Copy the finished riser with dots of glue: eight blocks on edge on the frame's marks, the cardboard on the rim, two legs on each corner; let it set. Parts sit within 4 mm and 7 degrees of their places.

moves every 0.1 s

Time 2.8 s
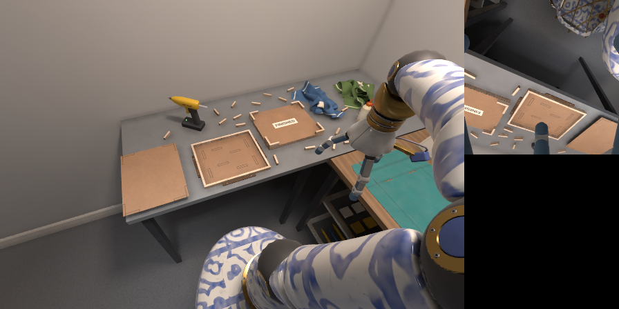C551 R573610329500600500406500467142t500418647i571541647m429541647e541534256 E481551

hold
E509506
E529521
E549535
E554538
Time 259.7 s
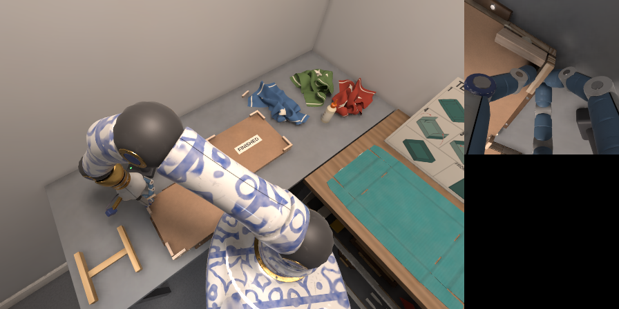C560 R427684311520598501443511581011t500484646i510508645m490507645e470565295 E494560

Rt500492500i512504502m488504502
Rm491504501
Rt500498500i503501500m497502500
hold
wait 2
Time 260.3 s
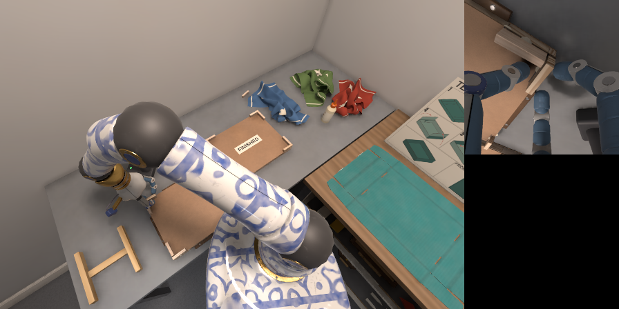C560 R427684311520598501443511581028t500478647i519511647m481511646e470565295 E494560

R500488500
R502476501
R508469506
R516468513501499500500
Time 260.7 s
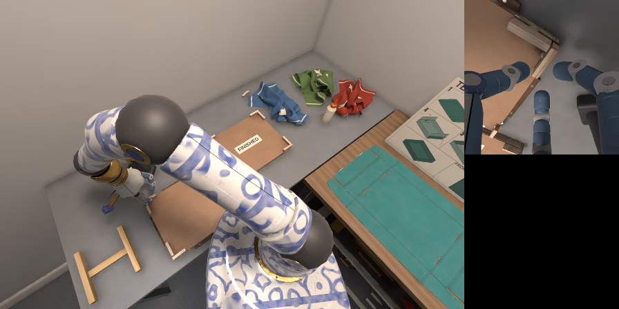C560 R428676312520598501443511581028t500478647i519511646m481511646e474560295 E494560

R529472524502498500500
R541476533502498500500
R548478540502498501500
R550478543502497501500
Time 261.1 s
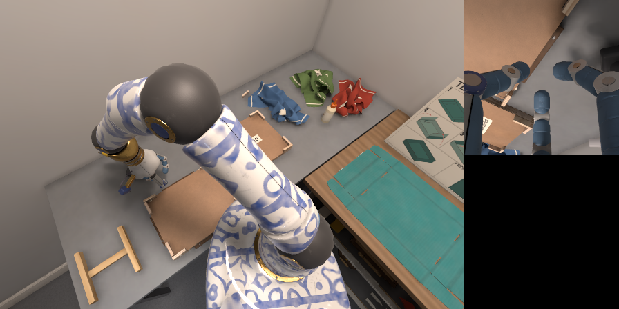C560 R443665325518598504440508580028t500478647i519511646m481511646e486549297 E494560

R549480545503497501500
R549483547503497500500
R547487549503497500500
R546490551503497501500
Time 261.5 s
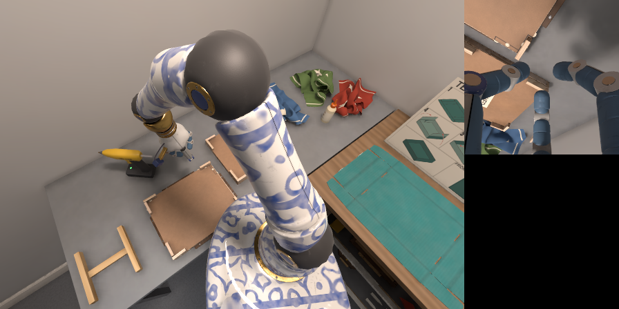C560 R463658344516598509437504577028t500478647i519511646m481511646e500542300 E494560

R544493553503497501500
R543496554503497501500
R540498556503497501500
R539499556503497501500
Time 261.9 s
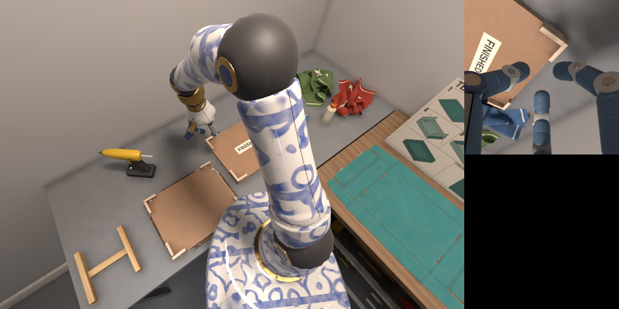C560 R481656367514598513433500574028t500478647i519511646m481511646e508543308 E494560

R533501551503497501500
R527502543503497501500
R519502533503498500500
R515502528503499500500
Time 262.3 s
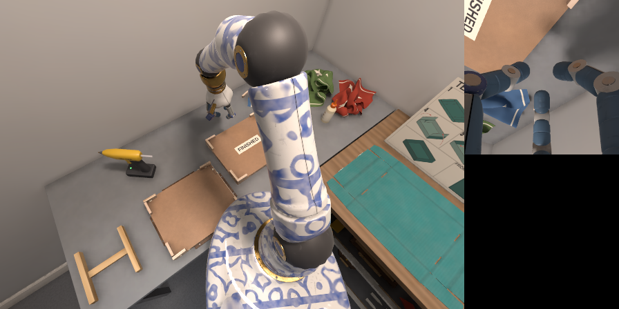C560 R492656386512598516430497572028t500478647i519511646m481511646e513547317 E494560

R518504534503498501500
R523507546503498501500
R526512556503497501500
R525515560503497501500
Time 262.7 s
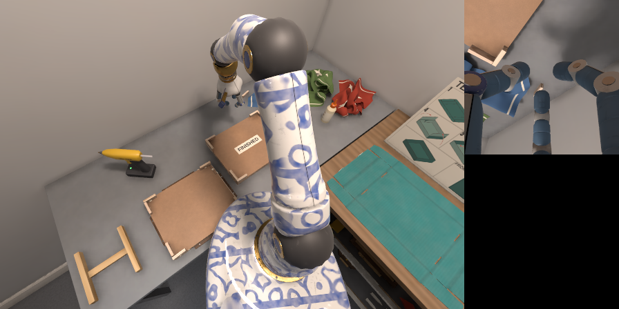C560 R501659404510598520428493569028t500478647i519511646m481511646e517555327 E494560

R524518562503497501500
R522521562504497502500
R519522560504497502500
R517521556504497501500
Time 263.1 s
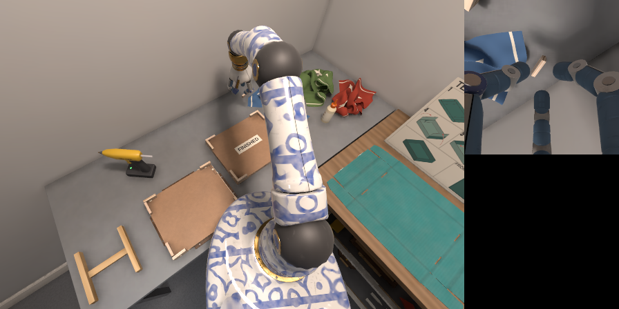C560 R510668430507597523426490566028t500478647i519511646m481511646e522575343 E494560

R512516543
R508511528503499501500
R503505514502499501500
hold
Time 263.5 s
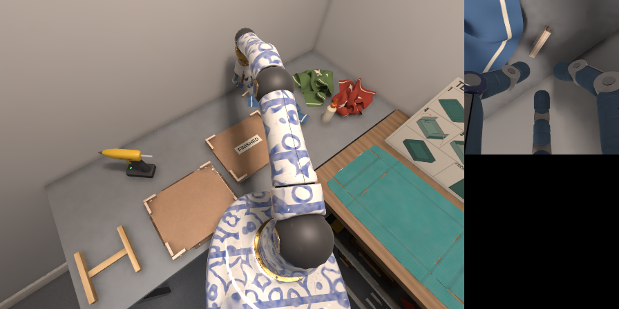C560 R514673443506597525425488564028t500478647i519511646m481511646e524593349 E494560

hold
hold
R500511500
R500522499
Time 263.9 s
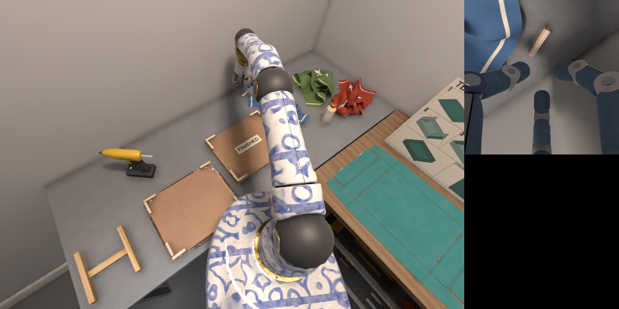C560 R514674444506596526424487564028t500478647i519511646m481511646e524594350 E494560

R500528499
R500525499
R501522500
R500517500
